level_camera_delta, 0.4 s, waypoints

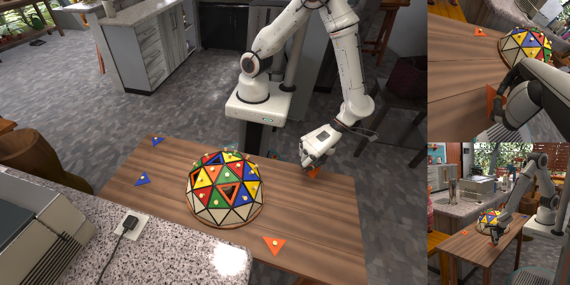R 383 730 570, 0 100 0, -93 0 -37, 0, tips 25 49 154, 26 80 157, 9 61 95, -14 57 85, -30 57 77. Base. Camera 789, -3 70 71, 100 4 0

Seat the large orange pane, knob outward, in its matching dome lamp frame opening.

R446429467514491502500t500504499i500496499m500500497r499502497l500501498 B500500500
